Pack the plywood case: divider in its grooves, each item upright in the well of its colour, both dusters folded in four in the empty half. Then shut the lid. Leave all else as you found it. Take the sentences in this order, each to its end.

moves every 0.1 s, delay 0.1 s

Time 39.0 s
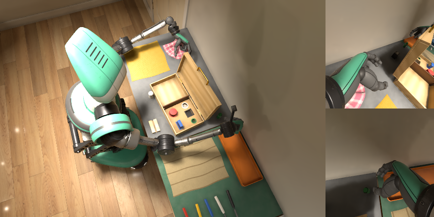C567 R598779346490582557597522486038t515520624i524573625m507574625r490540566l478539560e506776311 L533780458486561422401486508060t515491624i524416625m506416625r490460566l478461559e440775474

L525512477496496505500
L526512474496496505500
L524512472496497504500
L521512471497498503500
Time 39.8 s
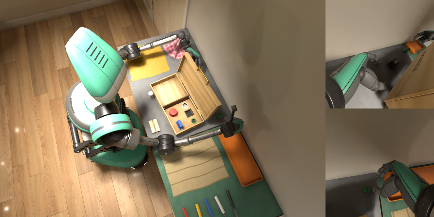C567 R599779346490582557597522486038t515520624i524573625m507574625r490540566l478539560e506776311 L551788437486552416403477503060t515491624i524416625m506416625r490460566l478461559e454776461

L513508473
L511506476
L506504486
L502501496
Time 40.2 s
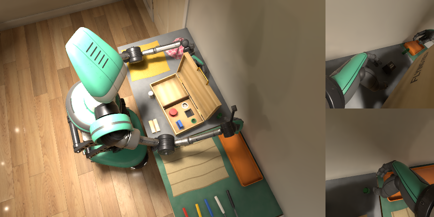C567 R599779346490582557597522486038t515520624i524573625m507574625r490540566l478539560e506776311 L557792425485552416403477503060t515491624i524416625m506416625r490460566l478461559e458777455

hold
hold
L503502490
L506505481m500501500
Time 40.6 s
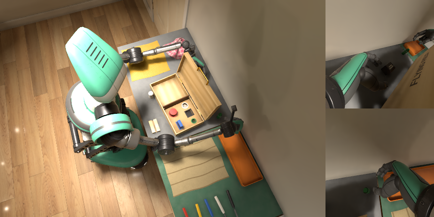C567 R599779346490582557597522486038t515520624i524573625m507574625r490540566l478539560e506776311 L558792423486552416403477502060t515491624i524416625m506416625r490460566l478461559e458777455

L508506478
L508506479t500497500i500503500m500503500
L508505482t500495500i500505500m500505500
L507504485i500505500m500505500
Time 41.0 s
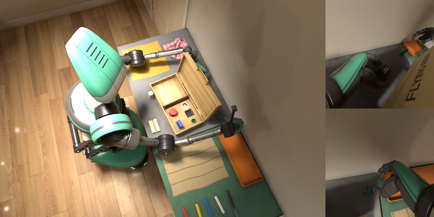C567 R599779346490582557597522486038t515520624i524573625m507574625r490540566l478539560e506776311 L561795414486552416403477503057t515489624i524418625m506418625r490460566l478461559e460777450

L504502491t500496500i500505500m500505500
Lt500496500i500505500m500505500
Lt500496500i500505500m500505500
L499500500t500496500i500505500m500505500
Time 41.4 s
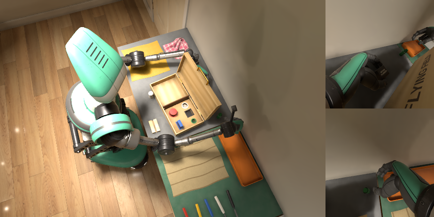C567 R599779346490582557597522486038t515520624i524573625m507574625r490540566l478539560e506776311 L563796411486552416403477502045t515484625i524424626m506424625r490460566l478461559e462777448

Lt500496500i500505500m500505500
Lt500496500i500506500m500505500
Lt500501500i500506500m500506500
Lt500497499i500501499m500502499
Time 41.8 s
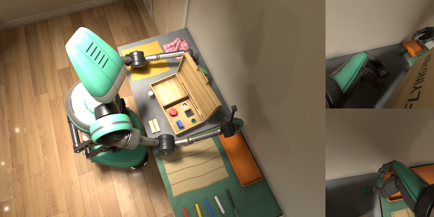C567 R599779346490582557597522486038t515520624i524573625m507574625r490540566l478539560e506776311 L563796411486552416403477502038t515482625i524430626m506429626r490460566l478461559e462777448

Lt501490498i499503499m500503498r500500499l501500499
Lt501482497i499504499m500504498r500500497l501500497
Lt501483497i499507499m500507498
Li499508498m499508497r500500497l501500497
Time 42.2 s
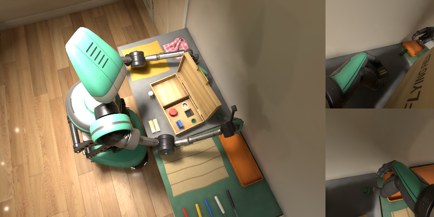C567 R599779346490582557597522486038t515520624i524573625m507574625r490540566l478539560e506776311 L563796411486552416403477502034t516479624i524430625m507430625r490460564l479461557e462777448

R500500500499499500500t500499500i500501500 L500499501i499509498m499509497r500500497
R499500503498493498500 L497494506r500500497l500500498
R497500505497487495500 L494489513t501485497r500500497l500500498
R496500506496484493500 L491489521
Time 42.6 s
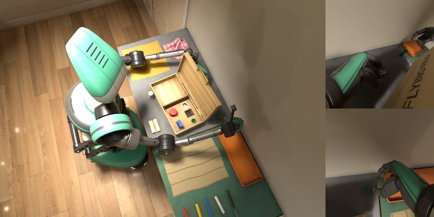C567 R598779347487583554598520493039t515520624i524574625m507574625r490540566l478539560e507775311 L562794413486552416403477502034t515479624i523430625m506430625r491460560l479461554e462777449

R496500507496483493500 L488491527m500508498r500499497l500499498
R496500507496483494500 L486492531
R496500507496483494500 L485493532e488498519
R496500507497483494500 L484494532r499499499l500499499
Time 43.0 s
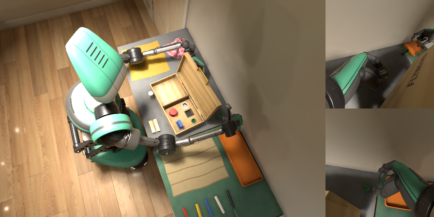C567 R596780349483588545598511517039t515519624i524574625m507574625r490540566l478539560e507774311 L557790425486552416403477502034t515479624i523430625m506430625r491459557l479460552e458777454

R496500507497483493500 L483494533501501500500
R496501506496483493500 L482495533
R496500506496483494500 L482496533500501500500r500499499l500499499
R496500507496483494500 L481497533
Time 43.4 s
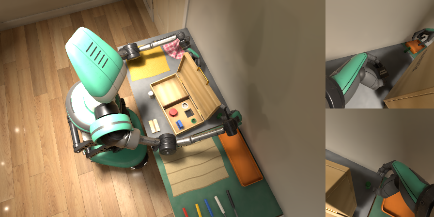C567 R595781352481592534591503542039t515519624i524574625m507574625r490540566l478539560e508772311 L549789439486553416403477502034t515479624i523430625m506430625r490459557l478459551e453776462

R496500507496483493500 L480498531500502500500
R496501507496483494500 L477500526501503500500
R496500507496483494500 L475503520501503500500
R495500507496483494500 L473506513501504500500
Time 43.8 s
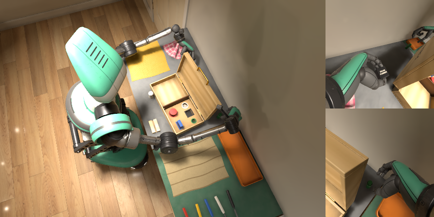C567 R593781354482596524577499564039t515519624i524574625m507574625r490540566l478539560e510769312 L540788452483554417403478505034t515479624i523430625m506430625r490458556l478458551e447776468

R495500507497483494500 L472508507501505500500
R495500507497483493500 L474509503501505500500
R495501507496483493500 L478508501501504500500
R496500507496483494500 L487504500
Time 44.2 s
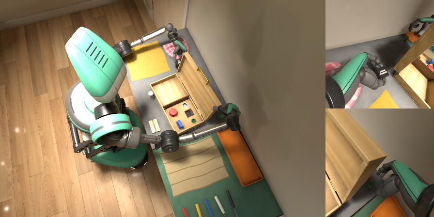C567 R591782357487598514558496582039t515519624i524574625m507574625r490540566l478539560e511766313 L528792455478555419403478511034t515479624i523430625m506430625r490458556l478458551e438780471

R496500506496483494500 L495501500
R495501506496483494500
R495501506496483494500
R495501506496484494500
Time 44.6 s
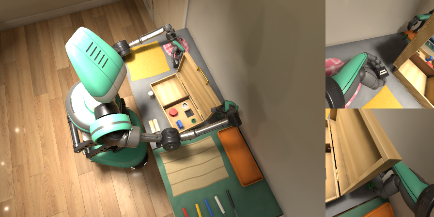C567 R590782360493600504534498594039t515519624i524574625m507574625r490540566l478539560e512763316 L526793455478555420403478512034t515479624i523430625m506430625r490458556l478458551e435781472

R495500506497485494500
R497500504498491496500
hold
hold
